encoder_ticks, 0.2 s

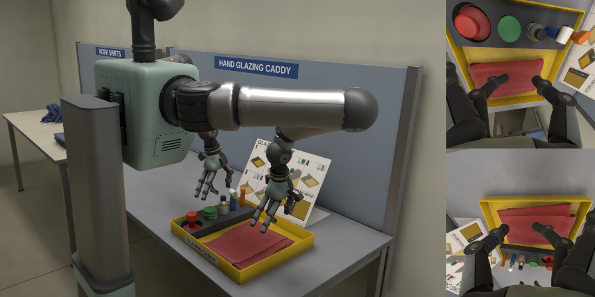R joints 97 55 -121 133 -59 -24 -19, 407 -214 198, 21 10 -97, -98 0 -21, 39, tips 0 -29 145, 23 102 129, 0 28 147, -23 102 130. L joints 99 25 -122 129 -59 -24 8, 397 81 196, 21 -10 -97, 98 1 21, 40, tips 0 29 145, 23 -102 129, 0 -28 147, -23 -102 129. Torso joints 903. Base. Camera -443 -958 772, 60 74 -30, 78 -63 1
3146,2671,675,3562,1379,1770,1832,39,0,-29,145,23,102,129,0,28,147,-23,102,130,3173,2327,663,3518,1381,1779,2143,40,0,29,145,23,-102,129,0,-28,147,-23,-102,129,903,0,0,2048

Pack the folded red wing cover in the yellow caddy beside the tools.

3187,2720,675,3546,1384,1794,1774,40,0,-29,145,23,102,129,0,28,147,-23,102,129,3207,2385,662,3522,1385,1786,2091,40,0,30,145,23,-102,129,0,-29,147,-23,-102,129,900,0,0,2048
